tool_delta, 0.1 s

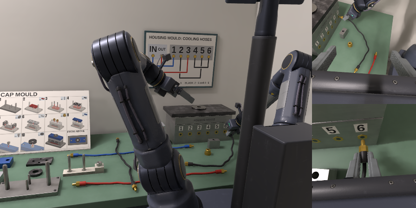R 411 464 1230, -17 75 64, 96 0 26, 14. L 110 208 941, 75 56 35, 45 -3 -89, 110. Base. Camera 526, 1 25 97, 100 -4 0

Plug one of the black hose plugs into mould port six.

R504500503500500500486 L500500500500500500500 B500500500
